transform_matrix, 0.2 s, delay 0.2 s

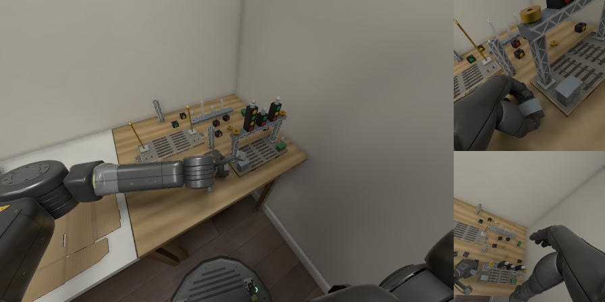R 435 -148 567, -1 0 -100, 100 0 -1, 96, tips 15 -12 123, 21 106 124, 4 106 125, -13 107 122, -28 104 102. L 455 -98 25, -1 -34 -94, -100 2 0, 20, tips 15 -28 125, 24 -64 126, 6 -63 125, -10 -40 66, -22 -39 60. Base. Head -14 41. Camera 150 -21 508, 62 -18 -76, -24 -97 4
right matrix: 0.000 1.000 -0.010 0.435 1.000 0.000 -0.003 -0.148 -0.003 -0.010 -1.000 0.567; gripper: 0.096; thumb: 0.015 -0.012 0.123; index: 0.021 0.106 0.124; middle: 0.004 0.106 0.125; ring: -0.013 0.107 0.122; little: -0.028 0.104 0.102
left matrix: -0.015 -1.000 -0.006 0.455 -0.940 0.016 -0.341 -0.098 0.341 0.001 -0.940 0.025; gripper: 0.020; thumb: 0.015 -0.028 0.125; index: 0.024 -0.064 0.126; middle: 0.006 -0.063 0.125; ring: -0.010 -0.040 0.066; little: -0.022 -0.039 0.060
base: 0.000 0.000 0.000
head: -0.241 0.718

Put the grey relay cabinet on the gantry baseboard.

left matrix: -0.015 -1.000 -0.006 0.455 -0.940 0.016 -0.341 -0.097 0.341 0.001 -0.940 0.041; gripper: 0.002; thumb: 0.017 -0.050 0.117; index: 0.023 -0.053 0.122; middle: 0.006 -0.054 0.121; ring: -0.010 -0.040 0.061; little: -0.020 -0.039 0.056
